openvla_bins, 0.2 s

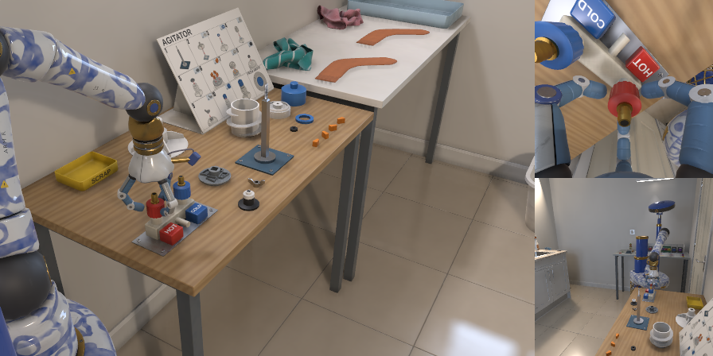R -241 66 1174, -1 84 54, -29 51 -81, 47, tips 0 -31 132, 27 15 132, -28 16 132. Base. Camera 751, 2 -85 -53

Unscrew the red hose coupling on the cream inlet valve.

128 128 128 128 126 127 72 128 131 128 125 127 128 131 126 127 128 128 128
